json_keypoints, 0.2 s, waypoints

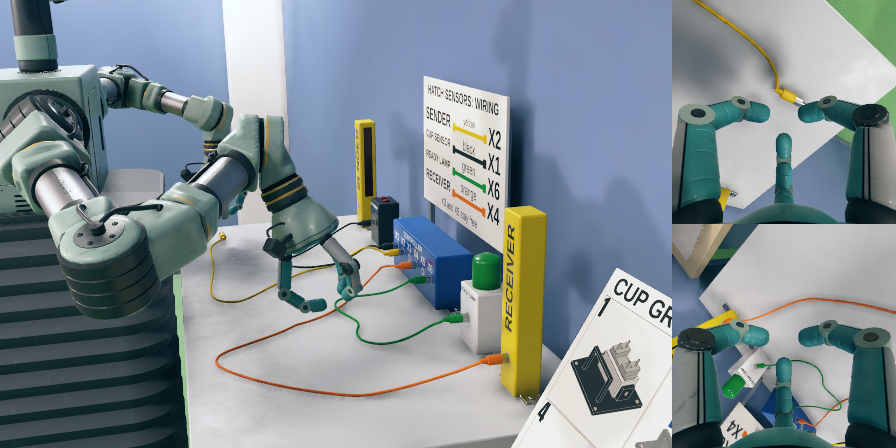R 435 -411 142, 39 -20 -90, -40 84 -36, 34, tips 0 -25 133, 21 12 132, -21 12 133. L 326 412 57, 2 -3 -100, -89 46 -3, 33, tips 0 24 132, 21 -12 133, -21 -12 133. Base. Camera 242 -1378 530, 19 94 -27, 98 -20 -3
{"right": {"points": [388.9, -387.5, 250.1, 446.0, -433.8, 151.5, 424.5, -388.4, 132.4], "thumb": [0.0, -25.2, 132.5], "index": [21.4, 12.3, 132.4], "middle": [-21.5, 12.2, 132.5]}, "left": {"points": [323.8, 415.2, 176.8, 302.4, 423.7, 56.2, 349.3, 399.6, 57.7], "thumb": [0.0, 24.3, 132.4], "index": [21.1, -12.1, 132.9], "middle": [-21.2, -12.4, 132.7]}, "base": [0.0, 0.0, 0.000]}

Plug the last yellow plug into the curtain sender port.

{"right": {"points": [389.0, -387.9, 250.0, 446.0, -434.0, 151.3, 424.6, -388.7, 132.3], "thumb": [0.0, -25.1, 132.6], "index": [21.5, 12.4, 132.3], "middle": [-21.5, 12.4, 132.4]}, "left": {"points": [321.5, 415.3, 177.3, 298.1, 422.5, 56.9, 344.9, 399.3, 57.8], "index": [20.8, -11.9, 132.8], "middle": [-20.5, -11.8, 132.6]}}
